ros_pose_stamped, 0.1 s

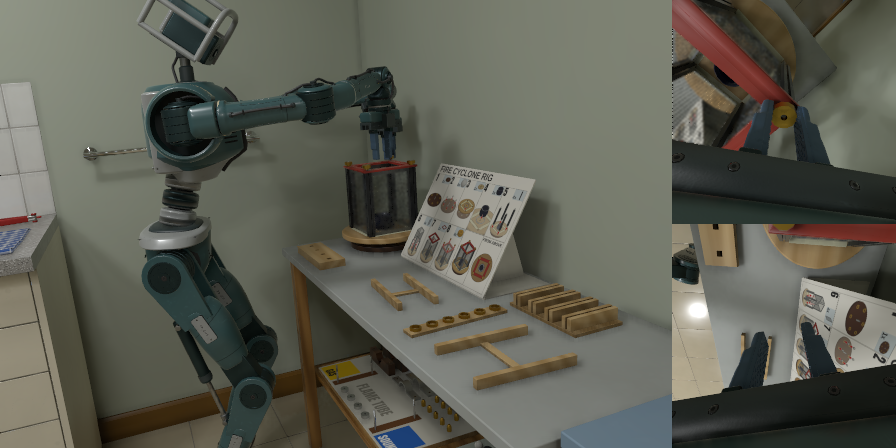R 540 10 1065, 0 -1 -100, 84 55 -1, 36. L 604 295 1027, 0 0 -100, 65 76 0, 23. Base. Camera 321 -1581 1251, 4 97 -23, 99 -6 -8
right_pose: {position: {x: 0.5403, y: 0.0099, z: 1.0654}, orientation: {x: 0.475, y: 0.880, z: -0.005, w: 0.002}}
right_gripper: {position: 0.0364}
left_pose: {position: {x: 0.6041, y: 0.2947, z: 1.0270}, orientation: {x: 0.345, y: 0.939, z: 0.002, w: 0.002}}
left_gripper: {position: 0.0234}
base: {forward: 0.0000, left: 0.0000, turn_left: 0.000}

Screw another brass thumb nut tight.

right_pose: {position: {x: 0.5345, y: 0.0267, z: 1.0654}, orientation: {x: 0.343, y: 0.939, z: -0.004, w: 0.003}}
left_pose: {position: {x: 0.6041, y: 0.2947, z: 1.0269}, orientation: {x: 0.345, y: 0.939, z: 0.002, w: 0.002}}
left_gripper: {position: 0.0004}
